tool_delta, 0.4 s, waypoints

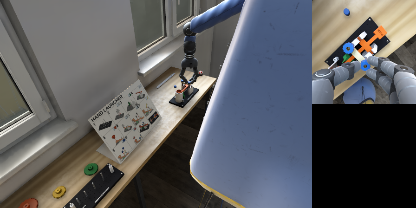R 169 805 1263, 0 100 -1, 99 1 14, 12, tips 0 -18 176, 15 16 177, -15 16 178. Base. Camera 1701, -5 62 78, 100 8 0

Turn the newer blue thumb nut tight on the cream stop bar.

R501500500500500591488t500509497i500494498m500491497 B500500500
